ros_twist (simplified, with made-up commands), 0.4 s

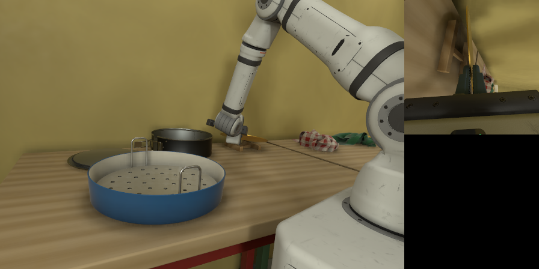R 660 -281 78, 47 -82 -31, 16 -27 95, 4. Camera -12 479 249, 76 -63 -18, -63 -77 6

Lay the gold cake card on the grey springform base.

twist: {linear: {x: -0.007, y: 0.019, z: 0.046}, angular: {x: -0.02, y: 0.00, z: 0.00}}
gripper: {position: 0.000}
